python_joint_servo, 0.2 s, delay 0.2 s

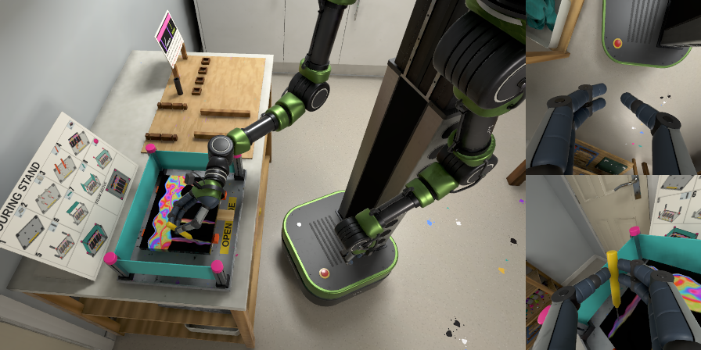R joints -18 5 87 81 -44 32, 645 59 980, 87 38 -32, 30 -92 -26, 7, tips 0 -11 144, 12 12 146, -12 12 146. L joints 1 -31 94 -1 -100 -1, 147 224 672, 5 0 -100, -100 0 -5, 20, tips 0 19 145, 12 -18 146, -12 -18 146. Torso joints 687. Base. Camera 565 503 1748, -20 -54 -82, -93 37 -2
right.servo_j([-0.321, 0.084, 1.525, 1.420, -0.765, 0.553])
right.gripper.move(0.007)
right.move_thumb(0.000, -0.011, 0.144)
right.move_index(0.012, 0.012, 0.146)
right.move_middle(-0.012, 0.012, 0.146)
left.servo_j([0.020, -0.541, 1.640, -0.012, -1.751, -0.018])
left.gripper.move(0.020)
left.move_thumb(0.000, 0.019, 0.145)
left.move_index(0.012, -0.018, 0.146)
left.move_middle(-0.012, -0.018, 0.146)
torso.move(0.687)
base.move(0.000, 0.000, 0.000)

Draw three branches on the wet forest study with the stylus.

right.servo_j([-0.251, 0.085, 1.520, 1.434, -0.834, 0.537])
right.gripper.move(0.000)
right.move_thumb(0.000, 0.015, 0.129)
right.move_index(0.012, -0.016, 0.131)
right.move_middle(-0.012, -0.014, 0.131)
left.move_thumb(0.000, 0.020, 0.146)
left.move_index(0.012, -0.018, 0.147)
left.move_middle(-0.012, -0.018, 0.147)
